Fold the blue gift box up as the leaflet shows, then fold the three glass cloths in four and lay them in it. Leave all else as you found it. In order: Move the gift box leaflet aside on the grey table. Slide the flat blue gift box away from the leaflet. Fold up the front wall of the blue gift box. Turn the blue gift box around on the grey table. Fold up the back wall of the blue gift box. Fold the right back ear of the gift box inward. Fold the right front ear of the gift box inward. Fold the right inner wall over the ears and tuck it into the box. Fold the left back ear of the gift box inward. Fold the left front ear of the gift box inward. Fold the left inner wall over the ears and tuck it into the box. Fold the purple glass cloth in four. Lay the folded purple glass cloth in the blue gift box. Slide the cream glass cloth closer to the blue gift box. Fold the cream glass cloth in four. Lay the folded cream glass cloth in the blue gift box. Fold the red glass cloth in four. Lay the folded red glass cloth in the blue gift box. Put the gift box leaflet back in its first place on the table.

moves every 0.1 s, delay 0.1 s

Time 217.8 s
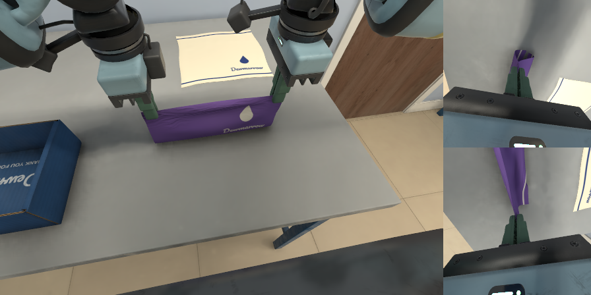C556 R523570323499600509484491598003e598527300 L466570314499600509484491598002e396527278 E490556

R502514487504500500500 L502514487504500501500
R502513487504500500500 L502514488505500501500
R502513487505500501500 L502513488505500501500
R503513487505500501500e507501496 L502513487505500501500
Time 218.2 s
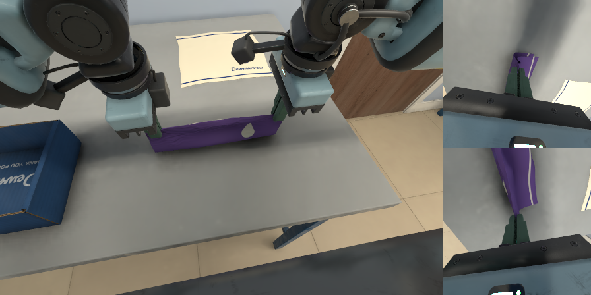C556 R524576317498599516484484598003e601529298 L467576308498599516484484597002e394530277 E490556

R503513488505500501500e508501496 L503513487505500501500
R502513488505500501500e504506498 L503513487505500501500
R502513487505500501500e505506498 L502513487504500501500
R503513486504500500500 L502513487504500501500
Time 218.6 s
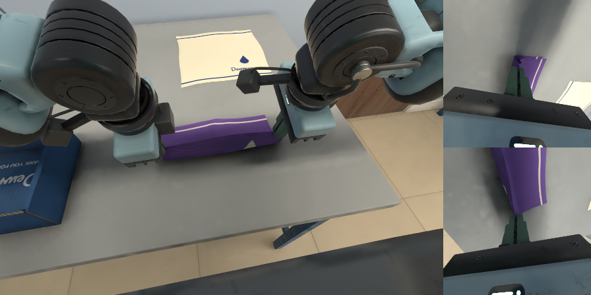C556 R525582311496597524485476596003e604531297 L468582302497597524484476596002e393532277 E490556

R503512486504500500500 L502511487505500501500
R503512486504500501500 L503512486504500501500
R502511487504499501500 L503511486504500501500
R502509489503499500500 L502509489503500500500
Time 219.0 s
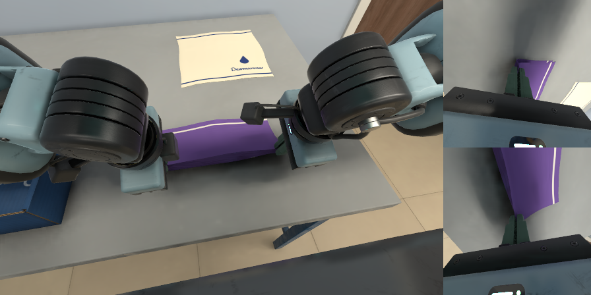C556 R526587305495595530485470594003e606534296 L469588296495595530485470594002e394534277 E490556

R501506492502500500500 L501506493502500500500
L500503497
R500501499 L500501499
hold
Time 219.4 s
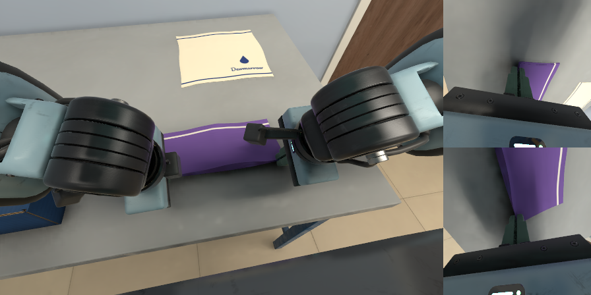C556 R527590302495594533485467593003e606535296 L469590293495594533485466593002e395536278 E490556

R500500500501500500500
hold
hold
R500500500500500500514 L500500500501500500514
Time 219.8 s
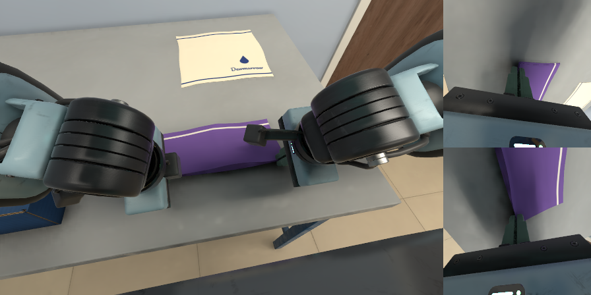C556 R527590302495594534485466593003e606536296 L469590293495594533485467593002e395536278 E490556

hold
L500499500
R500499500
R500499500500500500518 L500499500500500500518
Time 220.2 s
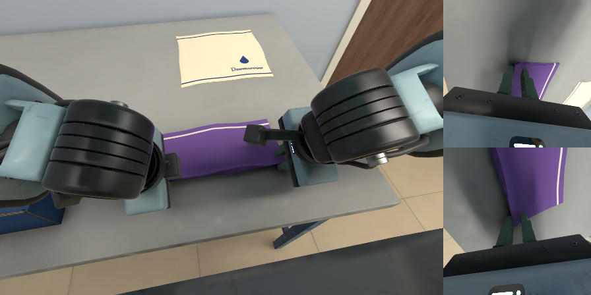C556 R527590302495594534485466593017e606536296 L469590293495594534485466593016e395536278 E490556

R500498500 L500499500
R500497500500500500506 L500497500500500500506
R500496499 L500495499
R501496498 L500495498
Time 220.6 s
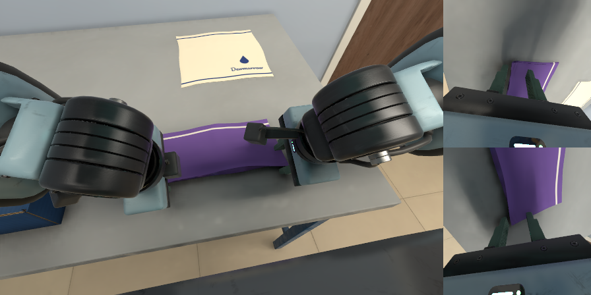C556 R527589302495594534485466593036e606535296 L469589293495594534485466593036e395535278 E490556

R501497499 L500497499
hold
L500500500
hold
R500499500 L500499499
R500494499 L500493498
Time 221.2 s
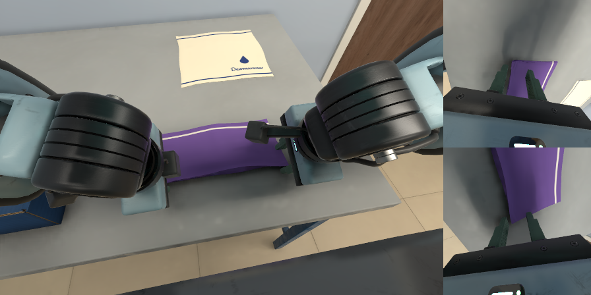C556 R527588301495594534485466593036e606534296 L469588292495594534485466593036e395535278 E490556

R500488497 L501485497499499500500
R502482497499499500500 L503479498498496499500e503485501
R504479499499498499505e505487496 L504477500497492498503e504483501
R508479505498496498500e510485492 L506481503496488496500
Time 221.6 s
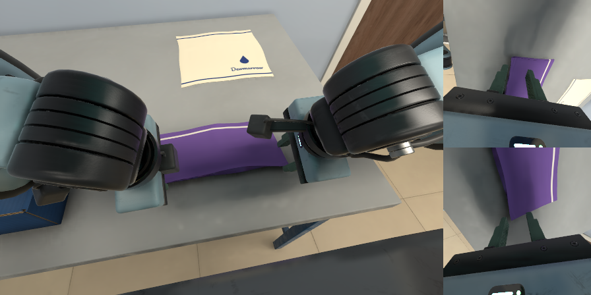C556 R527583300494594533484466593036e606532296 L470582291495594532482467593036e396530278 E490556

R511482510497493498505 L506489507496485495500
R514486513496491497500 L507494509495484495500
R515487515496491497505 L507494508495484495504
R515487515496492497500 L507493508495484495500
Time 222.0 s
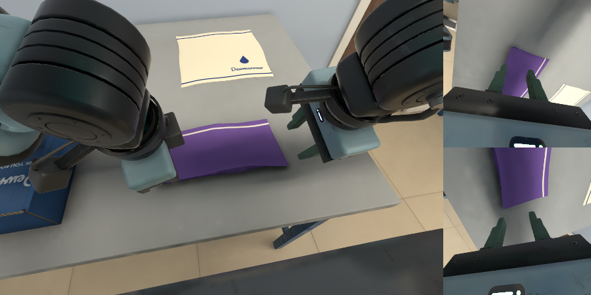C556 R532575304495596529474471592046e612528291 L472576294495597525461475589039e398528279 E490556

R515487514496492497505 L507493509495484495500
R514488515496491497500 L507493509495484496500
R514488516496491497505 L508494508496484496500
R514489516497490496500 L509496508497484496500
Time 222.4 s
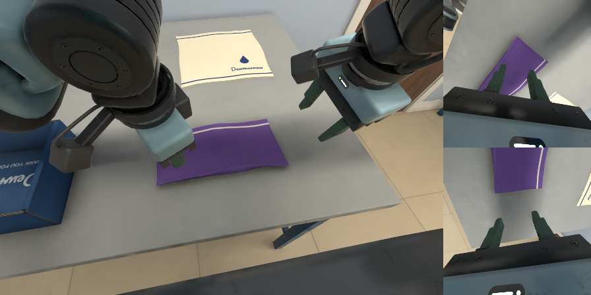C556 R538570310496598522461478590056e616527287 L476573298496599517439485577043e401528280 E490556

R513490516498489496505 L510498507497484497503
R511493517499488497500 L510500507497483498500
R508496517500487497504 L511501508497483498504
R506498516500487497500 L511502508498483498500
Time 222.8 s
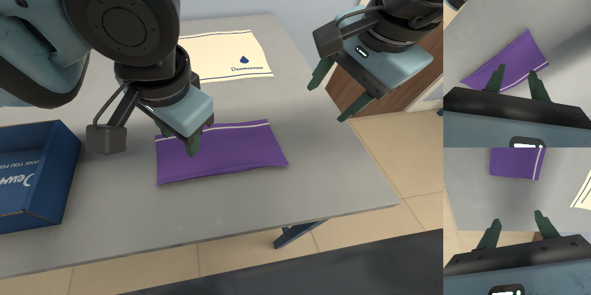C556 R544565318497598517446484582066e618527286 L480572301497599511420491560046e406528282 E490556

R505498516500487498505 L511502507498483498500
R506499517501487498500 L511502507498483499500
R506499517501487498504e499498500 L512501508498483499500
R506498516501487497500 L512501508498483498500
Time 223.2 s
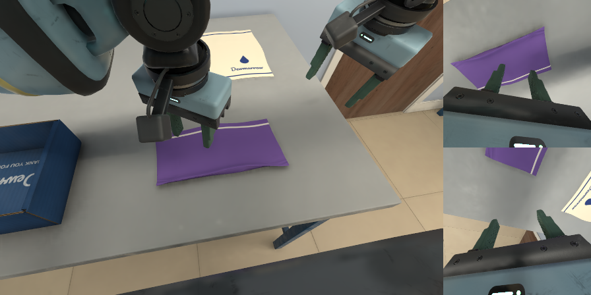C556 R547564325497599517430486570075e618528286 L485573304497600507407495537047e411529284 E490556

R505498516501487497504 L511502507498483498503
R505499516500487498500 L511502507497483498500e512497503
R506498516500487498505 L512501507497483498500e512498503
R506498516501487497500 L512501508498483499500
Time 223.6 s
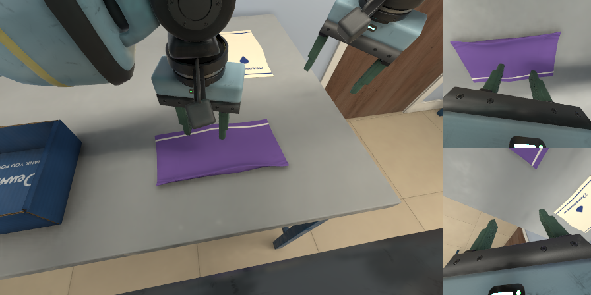C556 R549564332497599517417489554083e617527287 L490574307498600503401498512050e417528286 E490556

R505498516501487497500 L511502507498484499500
R504499512501490498500 L509501506499487499500
R503499508501493499500 L506501504499491499500
R502499504 L503500502
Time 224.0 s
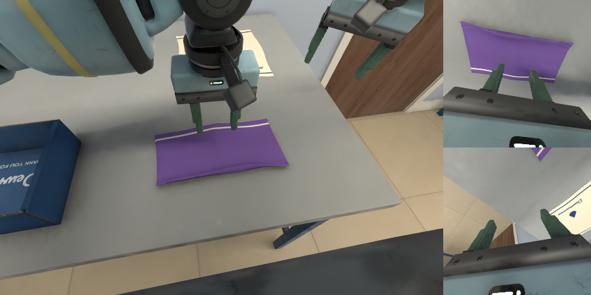C556 R552563338498599517408492538088e615527288 L495574310500600500401500488050e422529287 E490556

R501500502500499500503 L501500500500499499500
hold
L499500500500500500500
L500500500
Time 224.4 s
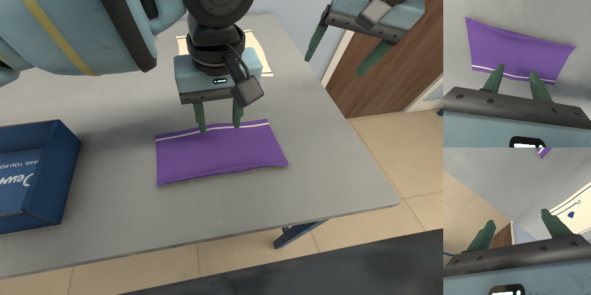C556 R552563340497599517406492534091e615528288 L495574311501600500401501484050e422529287 E490556

hold
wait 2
L499505500
L499510499
L498515499500499500500
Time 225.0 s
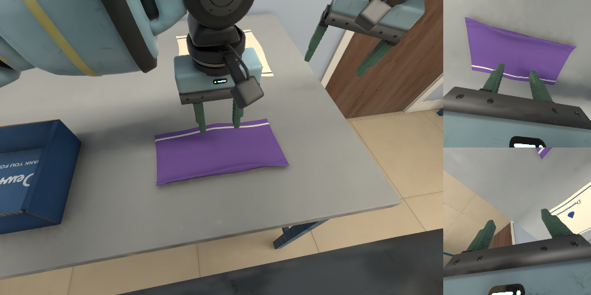C556 R552563339497598517407492535091e615528288 L495575311500600500401500484050e422529287 E490556

L498518499
L498519499500499500500
L499520499
L499520500e498508500
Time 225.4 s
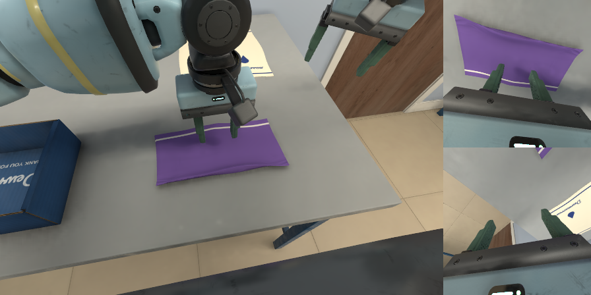C556 R552563339497598517407492535091e615528288 L495582310500600500401500483050e421534287 E490556

L500519500e499507500
L500515500
L500510500
L500505500
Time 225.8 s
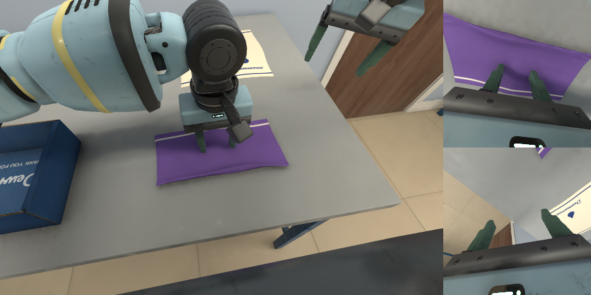C556 R552563340497598517407492535091e615528288 L494590310500600500401500483050e420537287 E490556

hold
hold
hold
L500501500
L500502500
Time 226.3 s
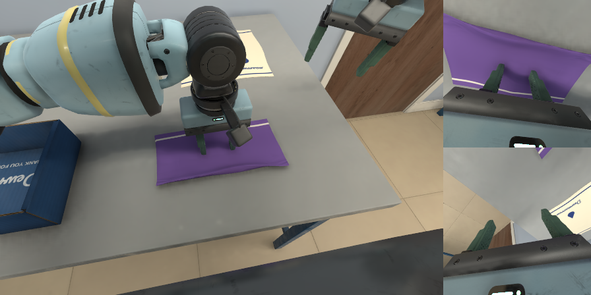C556 R552563340498598517407492535091e615528288 L494592310500600500401500483050e420538287 E490556

L500503500
L500504500
L500504500
L500505500
L500504500500500500493
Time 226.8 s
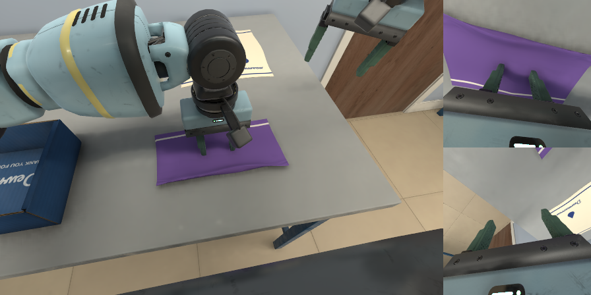C556 R552563340497598517407492535091e615528288 L494593310500600500401500483050e420539287 E490556

hold
hold
hold
L500503500500500499493
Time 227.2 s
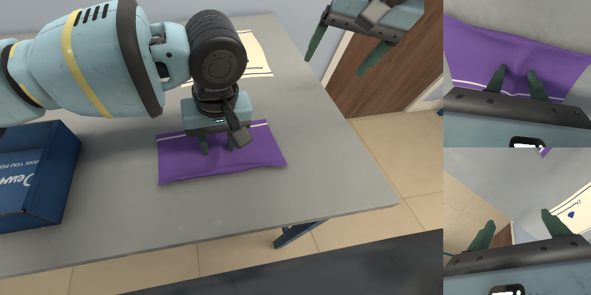C556 R552563340498598517407492535091e615528288 L494593310500600500401500483043e421539287 E490556

hold
hold
L500504500
L500504500499500499494
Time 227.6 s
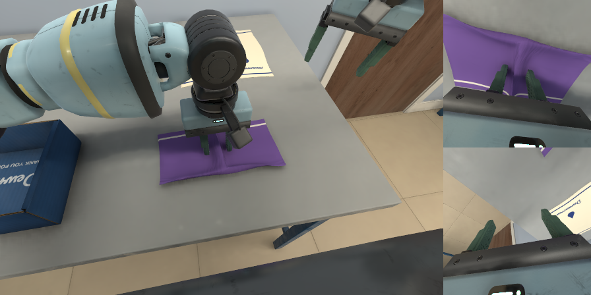C556 R552563340498598517407492535091e615528288 L494593310500600500401500483037e420539287 E490556

hold
hold
L501503500500500500500
L501503500500500500493
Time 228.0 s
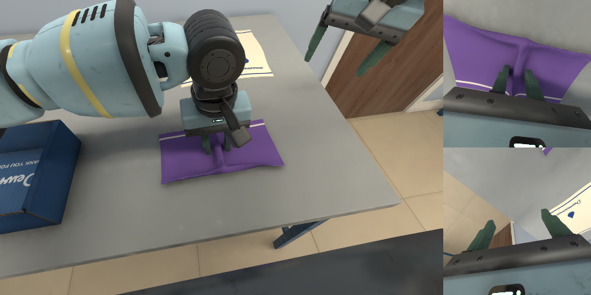C556 R552563340498598517407492535091e615528288 L494593310500600500401500483031e420539287 E490556

R500500500 L500504500
hold
hold
L500504500500500500494
hold
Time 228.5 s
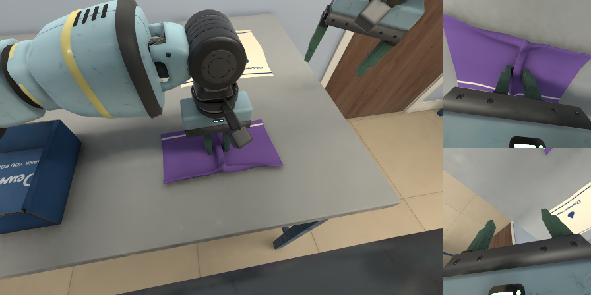C556 R552563339498598517407492535091e615528288 L494593310500600500401500483024e421539287 E490556

hold
hold
L500503500499500499493
hold
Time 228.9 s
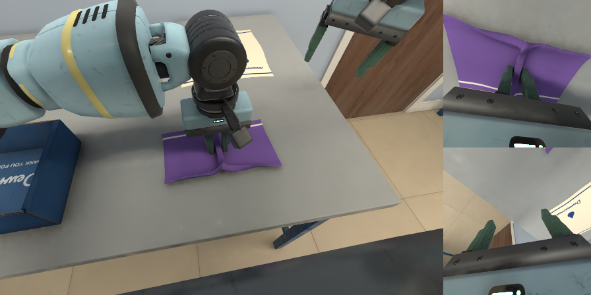C556 R552563339498598517407492535091e615528288 L494593310500600500401500483013e421539287 E490556

L500504500
hold
L500504500500500500495
hold
hold
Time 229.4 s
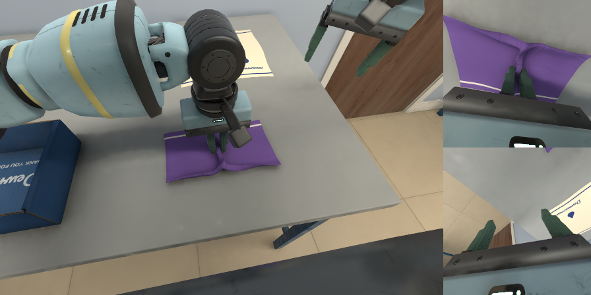C556 R552563339498598517407492535091e616528288 L494593310500600500401500483011e420539287 E490556

hold
L500504500500500500495
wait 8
L500503500
hold
hold
L500501500
hold
L500501500499499500500
L500500499
L500497500
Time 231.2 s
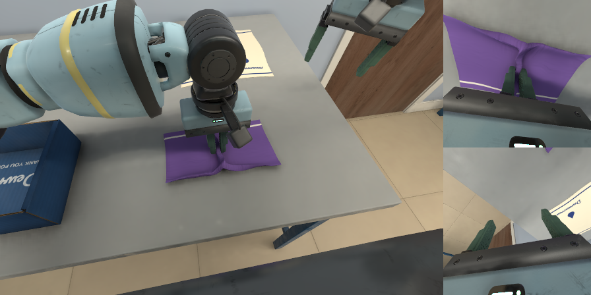C556 R552563339498598517407492535091e615528288 L494593310500600500402500482010e420539287 E490556

L500494500
L500489500
L500485500
L500483500
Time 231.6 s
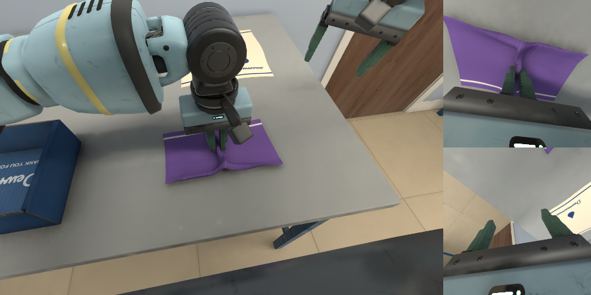C556 R552563339498598517407492535091e615528288 L494590310500600499402500482010e420538287 E490556

L500482500
L500484500
L500487500
L500492500
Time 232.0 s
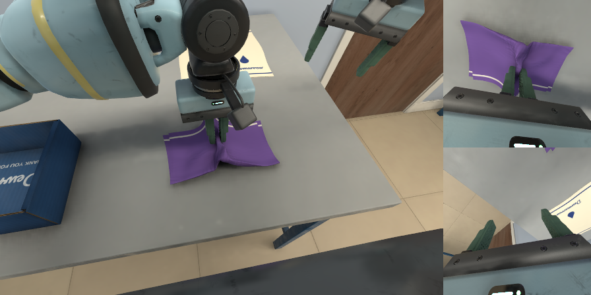C556 R552563339497598517407492535091e615528288 L494582310500600499402500482010e421534287 E490556

hold
L500500500
hold
hold
L500495500
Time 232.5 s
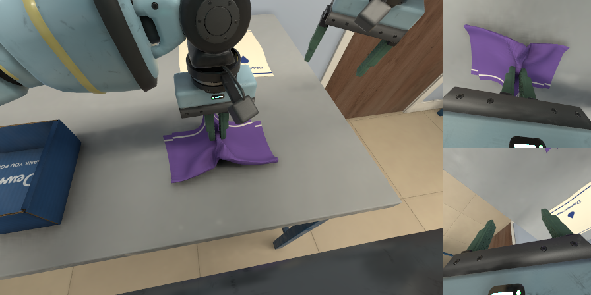C556 R552563339498599517407492535091e615528288 L494580310500600499402500482010e421533287 E490556

L500490500
L500486500
L499484500
L499483500
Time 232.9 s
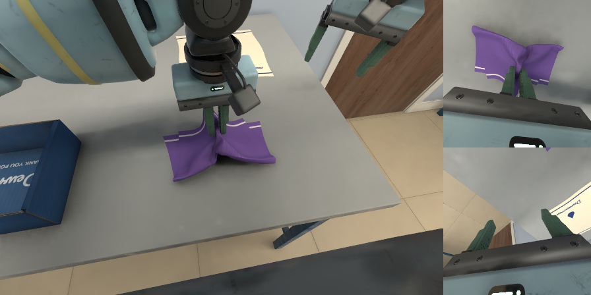C556 R552563339497598517407492535091e615528288 L494576310500600499402500482010e421531287 E490556

L500484500e499488498
L500487500
L500490500
hold
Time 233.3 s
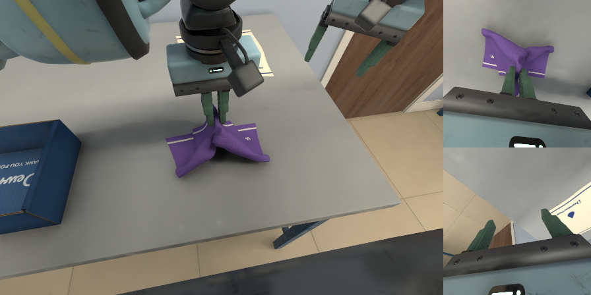C556 R552563339498598517407492535091e615528288 L494569310500600499402500482010e421526287 E490556

hold
L500500500
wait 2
L500503500
L500506500
L500510500
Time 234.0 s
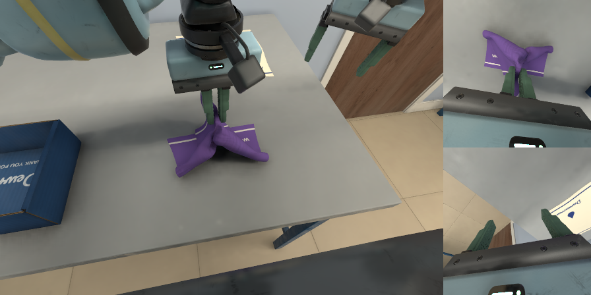C556 R552563339497598517407492535091e615528288 L494569310500600499402500482010e422526287 E490556

L500513500
L500515500
L500515501
L500515500
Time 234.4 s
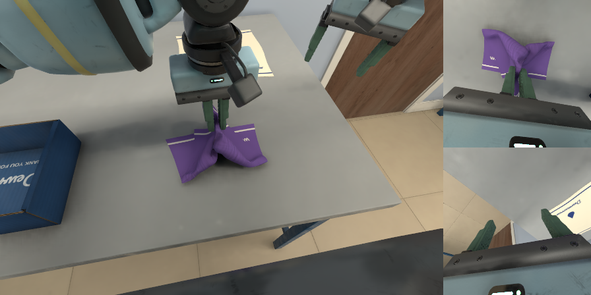C556 R552563339497598517407492535091e615528288 L494574310500600499402500482010e421529287 E490556

L500516500
L500516500
L500516500
L500515500
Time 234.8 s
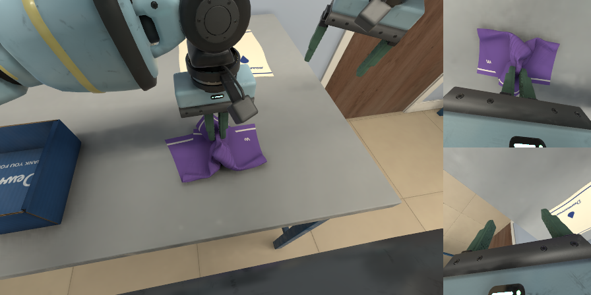C556 R552563339497598517407492535091e615528288 L494581310500600499402500482010e421533287 E490556

L500515500
L501514500
L501512500
L500510500e500502500
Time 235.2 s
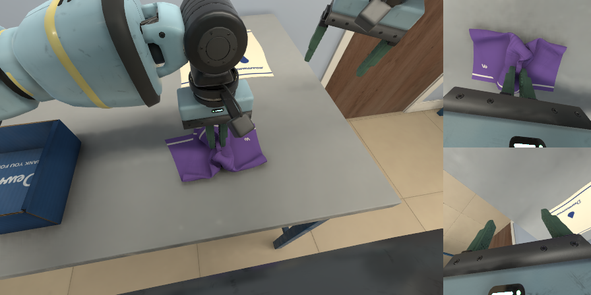C556 R552563339498598517407492535091e615528288 L494588310500600499402500482010e421537287 E490556

L500510500
L500507500
L500505500
hold
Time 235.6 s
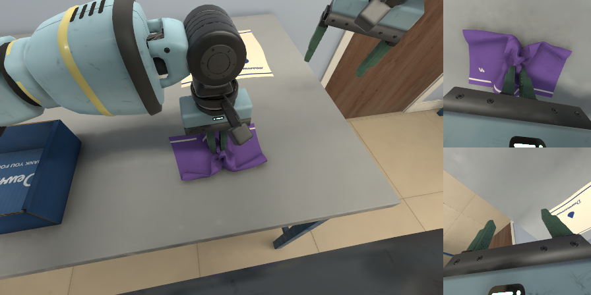C556 R552563339498598517407492535091e616528288 L494592310500600499402500482010e421538287 E490556

hold
L500503500500500500500
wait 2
L500501500500500500512
L500500500500500500530
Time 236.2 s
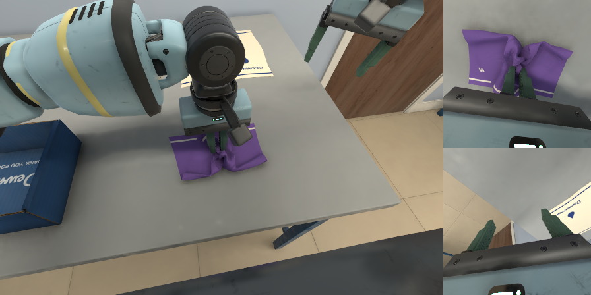C556 R552563339498598517407492535091e615528288 L494592310501600500402501482011e420539287 E490556

L500498500
L500495500500500500519
L500491500
L500490500
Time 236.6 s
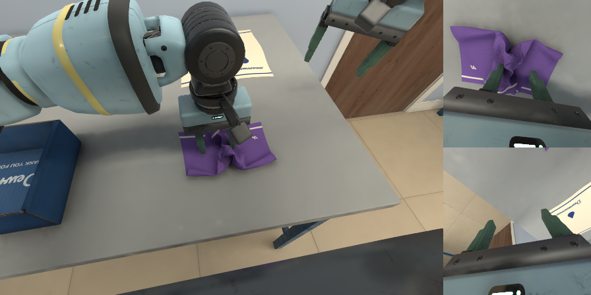C556 R552563339498599517407492535091e615528288 L494590310501600500402501482050e420538287 E490556

L500493500
hold
hold
hold
R498501497499503500497 L500493500
